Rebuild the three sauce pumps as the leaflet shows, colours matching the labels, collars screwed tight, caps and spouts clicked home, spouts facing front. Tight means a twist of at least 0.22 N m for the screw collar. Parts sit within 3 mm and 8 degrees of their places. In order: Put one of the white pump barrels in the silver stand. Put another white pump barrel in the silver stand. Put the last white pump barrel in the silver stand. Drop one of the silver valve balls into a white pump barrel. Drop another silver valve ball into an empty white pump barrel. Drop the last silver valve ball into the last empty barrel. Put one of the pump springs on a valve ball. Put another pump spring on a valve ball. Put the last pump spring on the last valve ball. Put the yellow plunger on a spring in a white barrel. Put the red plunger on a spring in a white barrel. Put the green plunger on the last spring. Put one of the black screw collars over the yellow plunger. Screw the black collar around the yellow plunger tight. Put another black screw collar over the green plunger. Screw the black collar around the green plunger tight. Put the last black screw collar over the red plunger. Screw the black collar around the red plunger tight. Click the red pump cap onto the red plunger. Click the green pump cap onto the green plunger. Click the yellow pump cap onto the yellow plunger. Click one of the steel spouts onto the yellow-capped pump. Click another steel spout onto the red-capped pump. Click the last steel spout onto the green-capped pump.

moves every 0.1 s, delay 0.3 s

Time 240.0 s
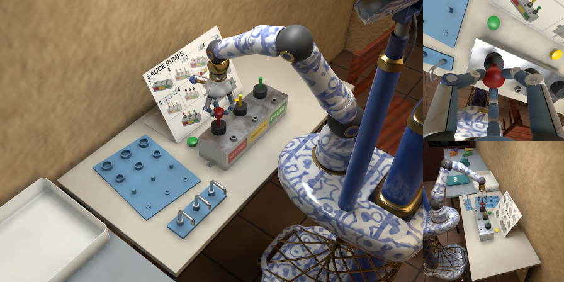C546 R502787565500600500573500568034t500475645i522512645m478513646e552682516

R500518499
hold
hold
hold
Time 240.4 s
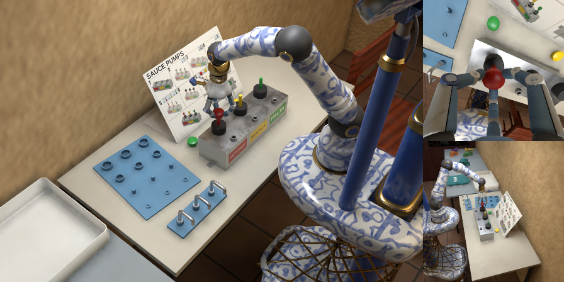C546 R502788565499600500573501568034t500476645i522512644m478513644e551683516

R500511499
R500505499
R500498500
R500491500
R500488500
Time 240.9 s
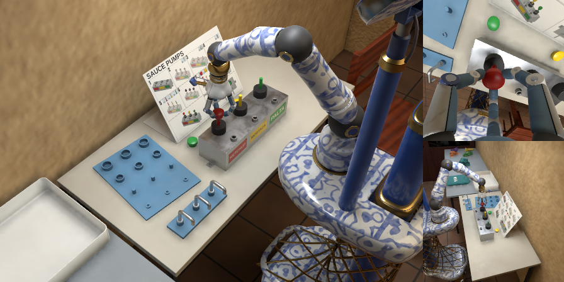C546 R502788565499600500573501568034t500475645i522512644m478513644e551683516

R500489500
R500494500
hold
hold
